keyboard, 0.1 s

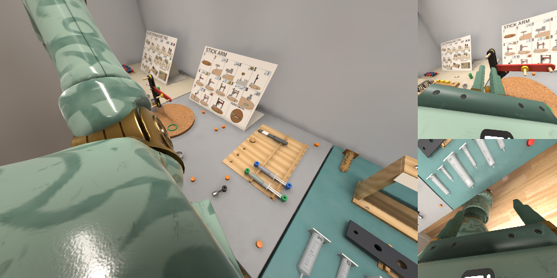R 289 203 -195, 0 100 0, 41 0 -91, 110. L -298 264 552, 39 2 92, 81 46 -36, 13. Base. Head 66 46. Camera 456, 0 72 70, 100 0 0

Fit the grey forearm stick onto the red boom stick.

L> d13 r18 w2 i4 q3 l4 z21
